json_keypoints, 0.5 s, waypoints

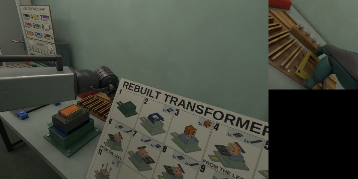R 837 -279 40, 1 -9 -100, 100 0 1, 92, tips 14 -6 123, 24 101 120, 5 101 123, -8 28 65, -17 31 56. Base. Camera 416 -563 402, 79 45 -42, 53 -84 8
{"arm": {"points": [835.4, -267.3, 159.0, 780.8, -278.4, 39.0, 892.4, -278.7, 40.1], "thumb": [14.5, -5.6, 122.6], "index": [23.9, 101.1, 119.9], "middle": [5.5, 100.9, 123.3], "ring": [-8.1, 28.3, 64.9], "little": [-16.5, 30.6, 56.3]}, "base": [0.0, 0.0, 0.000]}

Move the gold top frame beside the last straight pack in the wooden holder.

{"arm": {"points": [834.9, -266.3, 146.7, 787.8, -277.5, 26.7, 884.5, -277.7, 27.7], "thumb": [14.9, 9.8, 124.3], "index": [23.3, 94.4, 121.2], "middle": [5.2, 92.7, 124.1], "ring": [-8.4, 28.5, 63.2], "little": [-16.2, 30.2, 57.6]}, "base": [-0.1, -0.1, 0.000]}
